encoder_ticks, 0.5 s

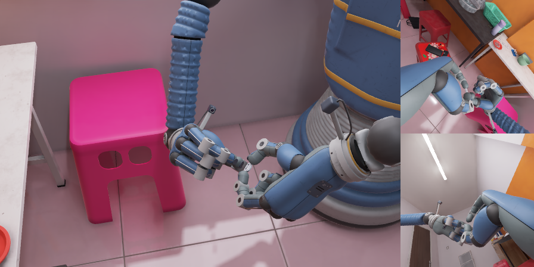R joints 87 27 31 66 -83 95 65, 778 -161 803, 14 98 16, 58 -21 79, 0, tips 30 56 176, 33 94 178, 11 70 118, -18 65 105. L joints 112 14 52 77 -33 -26 61, 776 -139 805, -29 -81 -52, -86 -2 51, 7, tips 30 -50 176, 33 -95 179, 11 -71 108, -18 -66 97. Torso joints 18. Camera 1289 95 1573, -53 -37 -76, -56 83 -1
3040,2359,2406,2800,1103,3129,2790,0,30,56,176,33,94,178,11,70,118,-18,65,105,3323,2207,2644,2920,1678,1754,2744,7,30,-50,176,33,-95,179,11,-71,108,-18,-66,97,18

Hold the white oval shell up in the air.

2991,2333,2540,2786,1240,3133,2836,1,30,55,176,33,95,179,11,70,120,-18,65,106,3329,2211,2659,2896,1733,1812,2854,3,30,-53,175,33,-92,178,11,-71,108,-18,-66,96,18
